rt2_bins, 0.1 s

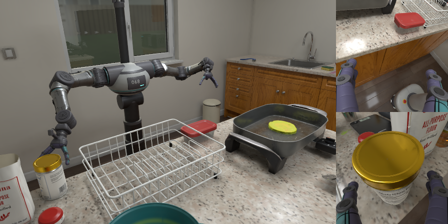R 467 -505 100, 68 -49 -55, -58 -81 0, 83, tips 0 -50 96, 8 49 97, -8 49 97. L 276 383 174, 63 -51 -59, -52 -84 17, 83, tips 0 50 96, 8 -49 97, -8 -49 97. Camera 1235 -535 525, -78 51 -37, 56 83 -4

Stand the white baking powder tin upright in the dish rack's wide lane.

0 132 125 125 128 128 128 0 128 128 128 128 128 128 128 128 128 128 128 128 128 128 128 0 128 128 128 128 128 128 128 128 128
